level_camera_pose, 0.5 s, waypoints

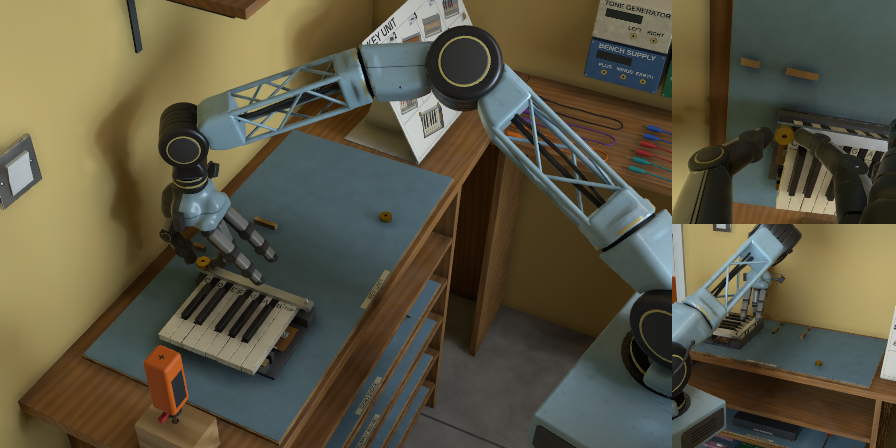R -248 1137 1181, 1 100 0, 95 0 -32, 24, tips 0 -25 176, 30 125 157, 0 23 178, -30 125 157. Camera 1223, 0 67 75, 100 0 0
R438784545501600500595500468024t500500500i500500500m500500500r500500500

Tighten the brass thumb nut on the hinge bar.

R438784546501600500566500425005t500508498i500493506m500487496r500493506
